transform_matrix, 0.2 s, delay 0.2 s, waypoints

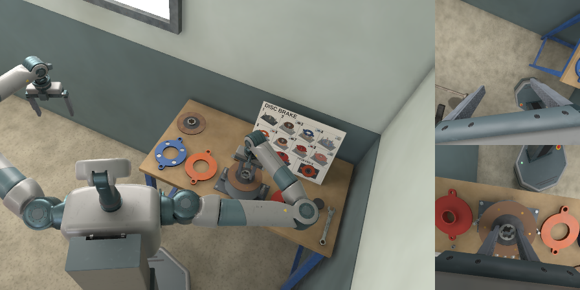R 333 -529 126, 0 0 -100, 49 87 0, 46. L 594 323 270, 0 0 -100, 0 -100 0, 128. Base. Camera -464 -218 1442, 59 -12 -80, -8 -99 8
right matrix: -0.870 0.493 -0.001 0.333 0.493 0.870 -0.001 -0.529 0.000 -0.001 -1.000 0.126; gripper: 0.046
left matrix: 1.000 0.001 -0.002 0.594 0.001 -1.000 0.000 0.323 -0.002 0.000 -1.000 0.270; gripper: 0.128
base: 0.000 0.000 0.000

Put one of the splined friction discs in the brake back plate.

right matrix: -0.870 0.493 -0.004 0.331 0.493 0.870 -0.001 -0.529 0.003 -0.003 -1.000 0.121; gripper: 0.030
left matrix: 1.000 0.001 -0.001 0.595 0.001 -1.000 -0.001 0.324 -0.001 0.001 -1.000 0.269
